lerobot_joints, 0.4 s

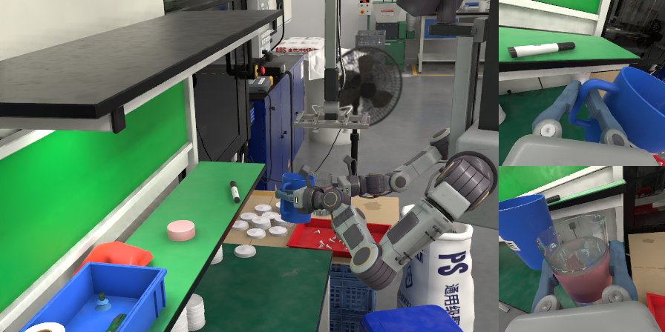R joints 64 41 78 90 -31 6 71, 534 -79 244, 77 64 -1, 64 -77 0, 70. L joints 36 31 124 105 -33 44 26, 548 135 304, 99 -8 -9, -9 -99 -9, 3. Torso joints 458. Base. Camera -236 1458 937, 53 -78 -33, -84 -55 -4
{"right_j1.pos": 64.0, "right_j2.pos": 41.0, "right_j3.pos": 77.7, "right_j4.pos": 89.6, "right_j5.pos": -31.5, "right_j6.pos": 5.5, "right_j7.pos": 70.7, "right_grip.pos": 97, "left_j1.pos": 35.6, "left_j2.pos": 31.0, "left_j3.pos": 124.5, "left_j4.pos": 105.4, "left_j5.pos": -33.0, "left_j6.pos": 44.4, "left_j7.pos": 25.5, "left_grip.pos": 4, "t1.pos": 457.7, "forward.pos": 0.0, "left.pos": 0.0, "turn_left.pos": 0.0}

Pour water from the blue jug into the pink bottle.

{"right_j1.pos": 64.2, "right_j2.pos": 41.1, "right_j3.pos": 77.8, "right_j4.pos": 89.7, "right_j5.pos": -31.4, "right_j6.pos": 5.6, "right_j7.pos": 70.7, "right_grip.pos": 44, "left_j1.pos": 19.4, "left_j2.pos": 36.7, "left_j3.pos": 122.1, "left_j4.pos": 108.5, "left_j5.pos": -46.0, "left_j6.pos": 31.1, "left_j7.pos": 29.4, "left_grip.pos": 0, "t1.pos": 457.2, "forward.pos": 0.0, "left.pos": 0.1, "turn_left.pos": 0.0}
